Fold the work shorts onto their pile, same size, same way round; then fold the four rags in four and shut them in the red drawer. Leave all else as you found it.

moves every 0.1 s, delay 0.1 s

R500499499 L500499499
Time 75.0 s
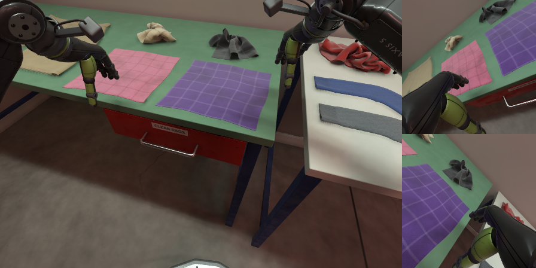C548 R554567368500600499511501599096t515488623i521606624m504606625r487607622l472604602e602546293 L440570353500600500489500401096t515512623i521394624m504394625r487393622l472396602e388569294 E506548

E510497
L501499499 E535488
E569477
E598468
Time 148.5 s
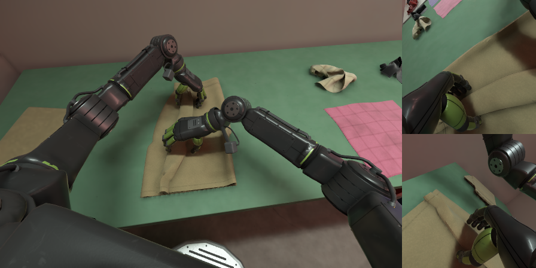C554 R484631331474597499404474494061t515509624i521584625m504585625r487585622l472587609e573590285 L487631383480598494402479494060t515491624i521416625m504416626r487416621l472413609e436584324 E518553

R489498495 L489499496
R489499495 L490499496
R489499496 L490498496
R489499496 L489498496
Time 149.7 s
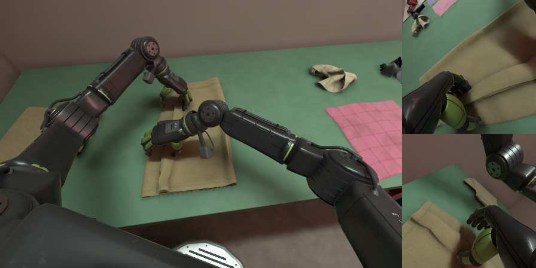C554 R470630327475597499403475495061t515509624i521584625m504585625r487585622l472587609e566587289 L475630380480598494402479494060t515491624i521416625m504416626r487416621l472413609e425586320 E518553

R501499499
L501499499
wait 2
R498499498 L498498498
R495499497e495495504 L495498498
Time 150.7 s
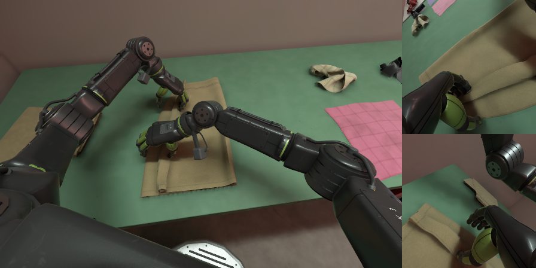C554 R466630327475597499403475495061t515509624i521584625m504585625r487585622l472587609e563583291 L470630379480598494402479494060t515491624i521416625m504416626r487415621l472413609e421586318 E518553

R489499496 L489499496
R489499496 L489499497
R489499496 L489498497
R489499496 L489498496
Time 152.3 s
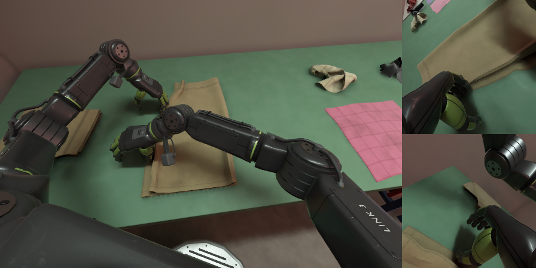C554 R449631323475597499403475494061t515509624i521584625m504585625r487585622l472587609e550583292 L454631375479598493402479494060t515491624i521416625m504416626r487415621l472413609e411585313 E518553

R500494498500501500500 L499493498501499499500
R501488497500502499500 L496487498502496497500
R503483497500504497500e504482508 L493481497503494495500
R504480497500504495500 L492477497504492494500
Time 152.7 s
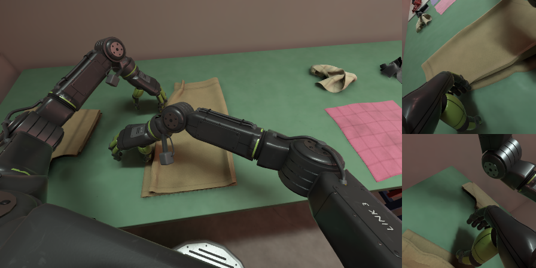C554 R450628323476597499403476496061t515509624i521584625m504585625r487585622l472587609e550582292 L452627375483598495402482490060t515491624i521416625m504416626r487415621l472413609e408585312 E518553

R505480497500504495500 L491478497504491494500
R506484496500505496500 L491483497503491495500
R508488496500507497500 L491488497502493497500
R510490497499508498500e510493502 L492491497501495498500
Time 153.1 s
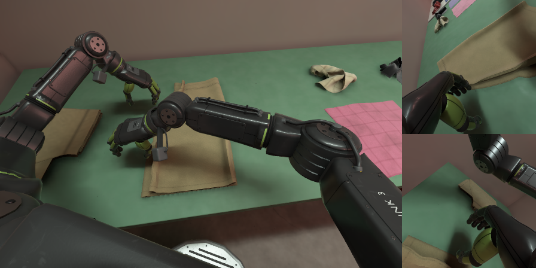C554 R452621322483599501402483504061t515509624i521584625m504585625r487585622l472587609e554573296 L449619375491600498403491476060t515491624i521416625m504416626r487415621l472413609e401583307 E518553

R513492497499508499500e512500500 L492492496500495499500e490494494
R514492497499508499500e512499500 L492492495500495500500
R516492497499508499500 L491493494501495500500
R518492498499508498500 L492494493501495499500
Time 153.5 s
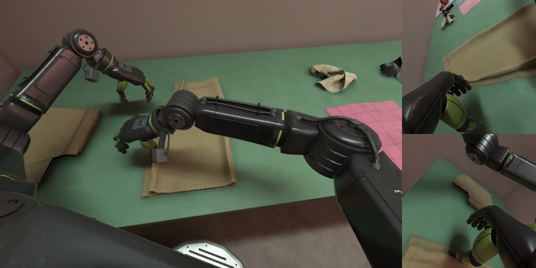C554 R459617321485599501403485518061t515509624i521584625m504585625r487585622l472587609e561570296 L444616373493600498405492468060t515491624i521416625m504416626r487415621l472413609e395581302 E518553

R520493498499508498500 L492493493500495499500
R521493498499508499500 L492493493500495499500
R524494498499508499500 L492494492501495499500
R526494498500508498500 L492494491501495499500
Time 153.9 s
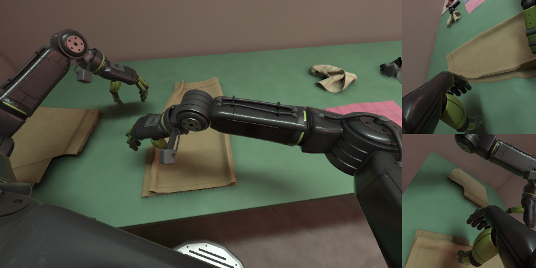C554 R468615321488599502406488531061t515509624i521584625m504585625r487585622l472587609e570567295 L441614370494600498408494461060t515491624i521416625m504416626r487415621l472413609e390578298 E518553

R528494498500508498500 L492494490500495499500
R529494499499508498500e523491495 L492495490500495500500
R532495499499508498500 L493495489501495500500
R534495499499508498500 L493495488501495499500
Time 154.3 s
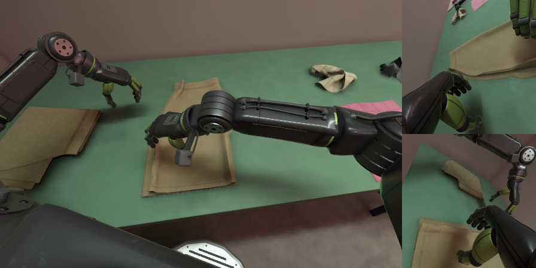C554 R481613321491600503410491542061t515509624i521584625m504585625r487585622l472587609e581564293 L437612366495600499411495454060t515491624i521416625m504416626r487415621l472413609e384574292 E518553

R535496499499509499500 L493495488500495499500
R537496499499509498500 L493495488500495499500
R539496499499508498500 L492496487501495500500
R540496500499508498500 L492496486501495500500e485461483
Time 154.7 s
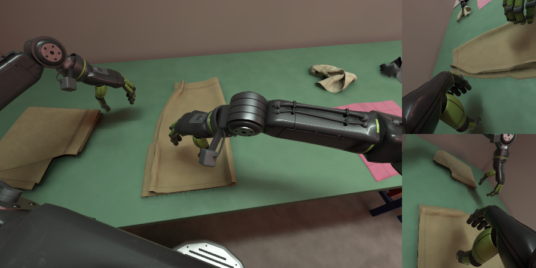C554 R497611321493600502416493554061t515509624i521584625m504585625r487585622l472587609e594563287 L434611361497600499415497447060t515491624i521416625m504416626r487415621l472413609e378565285 E518553

R540497500499507498500 L494496486500496499500
R539497500499507498500e527491482 L496496488500496499500
R541498500499507499500 L496497487501496499500
R545498500499508498500 L492496486501495500500
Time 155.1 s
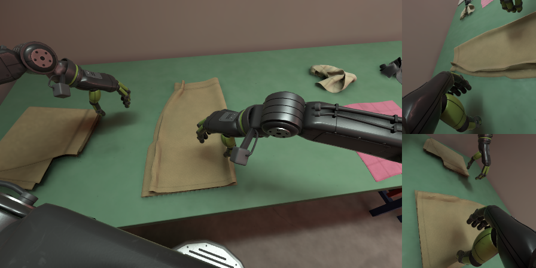C554 R512610321495600502422495562061t515509624i521584625m504585625r487585622l472587609e603561281 L431610357498600499418497442060t515491624i521416625m504416626r487415621l472413609e376542283 E518553

R548498500499508498500 L492498483501495499500
R550498500500508498500 L492498483501495499500
R553498500500508498500 L492498482500494499500
R555498500499508498500e524491466 L493499482500495500500
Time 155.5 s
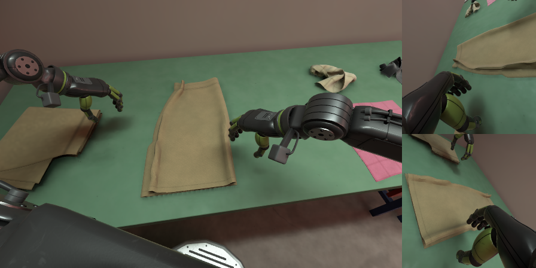C554 R536610322498600501431498573061t515509624i521584625m504585625r487585622l472587609e619559265 L427610349500600500424500435060t515491624i521416625m504416626r487415621l472413609e377526276 E518553

R549499500499507498500 L494499484500496500500
R538499500499506499500 L496499487500497499500
R523499500499504499500 L497499492500498500500
hold
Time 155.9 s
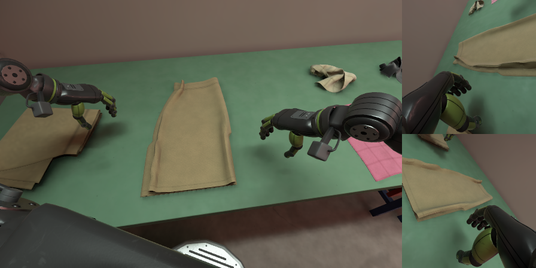C554 R552609322499600500438500578061t515509624i521584625m504585625r487585622l472587609e624557255 L425609344500600500427500432060t515491624i521416625m504416626r487415621l472413609e377522273 E518553

L500499499
hold
hold
B501499504
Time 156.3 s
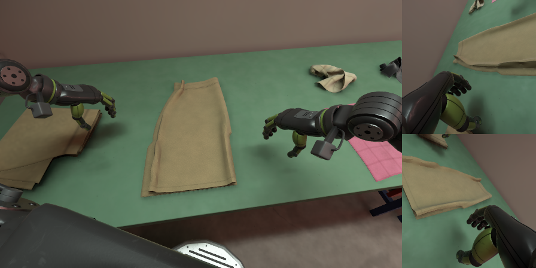C554 R553609322500600500438500579061t515509624i521584625m504585625r487585622l472587609e625556254 L425609344500600500427500431060t515491624i521416625m504416626r487415621l472413609e378521272 E518553

B504495516
B508490531
B511486546
B514483557
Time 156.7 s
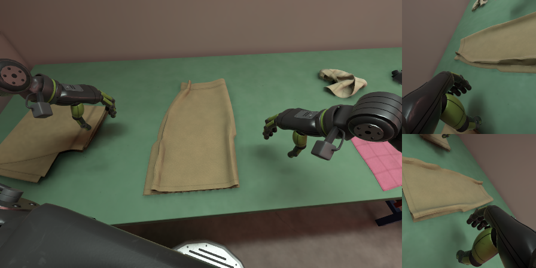C554 R553609322500600500438500579061t515509624i521584625m504585625r487585622l472587609e626556254 L426609344500600500427500431060t515491624i521416625m504416626r487415621l472413609e378521272 E518553

B517481565
B518479569
R500500500 B518479570
B517480566
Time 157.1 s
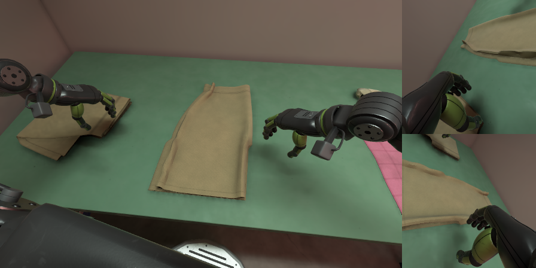C554 R552609322500600500438500579061t515509624i521584625m504585625r487585622l472587609e625556254 L425609344500600500427500431060t515491624i521416625m504416626r487415621l472413609e377521272 E518553

B515483559
B512486549
B509489536
B505493521
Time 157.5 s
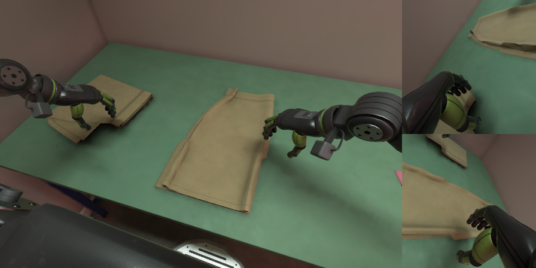C554 R552609322500600499438501578061t515509624i521584625m504585625r487585622l472587609e624556254 L425609344500600500427500431060t515491624i521416625m504416626r487415621l472413609e377521272 E518553

hold
hold
hold
hold
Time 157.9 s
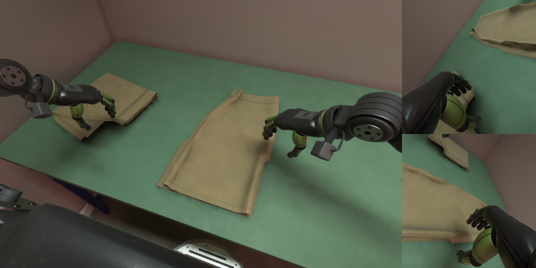C554 R552609322500600500438500579061t515509624i521584625m504585625r487585622l472587609e625556254 L425609344500600500427500431060t515491624i521416625m504416626r487415621l472413609e377521272 E518553

hold
hold
hold
hold
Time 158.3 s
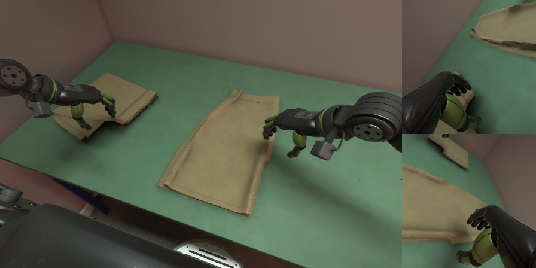C554 R552609322500600500438500579061t515509624i521584625m504585625r487585622l472587609e625556254 L425609344500600500427500431060t515491624i521416625m504416626r487415621l472413609e377521272 E518553

hold
E487501
E464502
E443504
E438504
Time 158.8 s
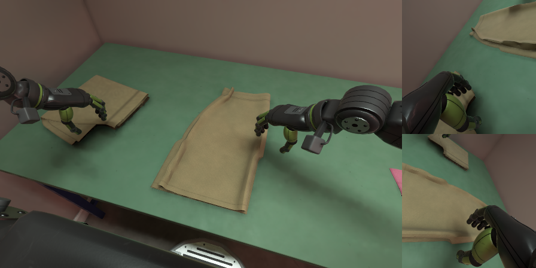C554 R542609328500600500429500571061t515509624i521584625m504585625r487585622l472587609e621556269 L413609334500600500436500423060t515491624i521416625m504416626r487415621l472413609e374521258 E511554

E454503
hold
hold
hold
